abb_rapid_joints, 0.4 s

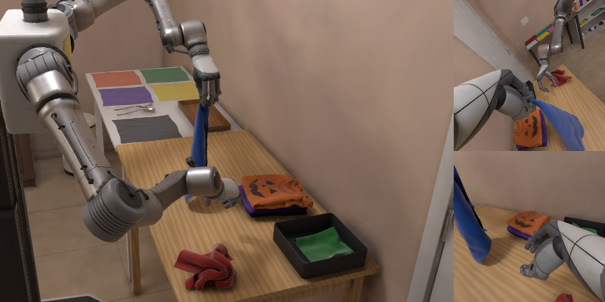R joints 24 61 -59 118 37 -28 66, 522 -165 912, -15 55 -82, 97 26 0, 35, tips 14 25 134, 25 76 135, 7 77 135, -11 77 131. L joints 96 64 -99 131 80 -25 15, 527 49 1147, 3 -10 -99, -23 97 -10, 0, tips 18 -48 132, 25 -60 135, 6 -59 135, -11 -55 131. Torso joints 848. Base. Camera 203 -1481 1747, 23 87 -44, 97 -24 4
T_ROB_R: MoveAbsJ [23.7,60.8,-59.4,118.2,37.2,-27.8,66.1], vmax, fine, tool0;
T_ROB_R: g_MoveTo 35.1;
T_ROB_R: Set_thumb [14.4,25.2,134.4];
T_ROB_R: Set_index [24.7,76.2,135.0];
T_ROB_R: Set_middle [6.7,76.7,135.3];
T_ROB_R: Set_ring [-11.3,77.3,131.2];
T_ROB_L: MoveAbsJ [95.8,64.3,-99.0,130.9,80.0,-24.6,15.2], vmax, fine, tool0;
T_ROB_L: g_MoveTo 0.0;
T_ROB_L: Set_thumb [18.2,-47.5,132.3];
T_ROB_L: Set_index [25.1,-59.6,135.1];
T_ROB_L: Set_middle [5.7,-58.6,134.6];
T_ROB_L: Set_ring [-11.5,-55.1,131.1];
Set_torso [848.4];
Set_base [0.0,0.0,0.0];

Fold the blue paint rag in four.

T_ROB_R: Set_thumb [14.2,25.3,134.3];
T_ROB_L: MoveAbsJ [97.5,62.8,-97.1,127.7,100.1,-26.6,-6.7], vmax, fine, tool0;
T_ROB_L: Set_thumb [19.1,-61.2,126.4];
T_ROB_L: Set_index [23.0,-49.8,131.2];
T_ROB_L: Set_middle [6.4,-55.3,133.3];
T_ROB_L: Set_ring [-11.5,-55.3,131.2];
Set_base [0.1,0.0,0.0];
